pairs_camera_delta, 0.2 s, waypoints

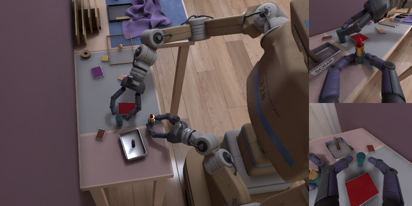R -122 41 1213, -38 92 -5, -91 -36 20, 39, tips 0 -28 146, 0 28 146. L -7 71 1234, -78 -28 55, 57 -69 45, 20, tips 0 18 145, 0 -19 146. Base. Camera 1103, 3 -53 -85

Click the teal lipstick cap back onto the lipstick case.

R: position x=-6 y=+14 z=+3 rotation rx=+0.1 ry=+0.0 rz=+0.2 grip=+1 thumb thumb_x=+0 thumb_y=+0 thumb_z=+0 index index_x=+0 index_y=+1 index_z=+0 | L: position x=+0 y=+0 z=+0 rotation rx=+0.0 ry=-0.2 rz=-0.4 grip=-14 thumb thumb_x=+0 thumb_y=-9 thumb_z=-4 index index_x=+0 index_y=+16 index_z=-6 | base forward=+0 left=+0 turn_left=+0.0
